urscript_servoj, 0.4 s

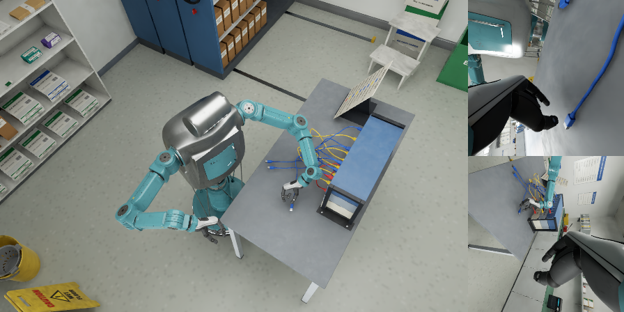R joints 100 70 -63 108 108 -64 -62, 515 -270 1190, 65 0 -76, 1 100 1, 14, tips 15 26 124, 15 68 126, 6 44 74. L joints 58 47 -64 82 116 -72 -138, 482 175 850, 37 -49 -79, 79 61 0, 15, tips 15 -26 124, 15 -68 125, 6 -44 74. Torso joints 299. Base. Camera 954 -395 2526, -45 27 -85, 62 78 -9
servoj([1.7436, 1.2197, -1.1039, 1.8879, 1.8783, -1.1235, -1.0897]) # right
rq_move(217) # right
set_thumb([0.015, 0.026, 0.124]) # right
set_index([0.015, 0.068, 0.126]) # right
set_middle([0.006, 0.044, 0.074]) # right
servoj([1.0205, 0.8131, -1.1225, 1.4228, 2.0328, -1.2485, -2.4009]) # left
rq_move(215) # left
set_thumb([0.015, -0.026, 0.124]) # left
set_index([0.015, -0.068, 0.125]) # left
set_middle([0.006, -0.044, 0.074]) # left
set_torso([0.299])
set_base([0.000, 0.000, 0.0000])

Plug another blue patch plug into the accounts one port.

servoj([1.7431, 1.2196, -1.1039, 1.8872, 1.8787, -1.1233, -1.0905]) # right
set_thumb([0.016, 0.027, 0.124]) # right
set_index([0.015, 0.067, 0.125]) # right
servoj([1.0479, 0.8155, -1.1599, 1.4252, 2.0083, -1.2243, -2.4100]) # left
set_base([0.000, 0.000, 0.0001])
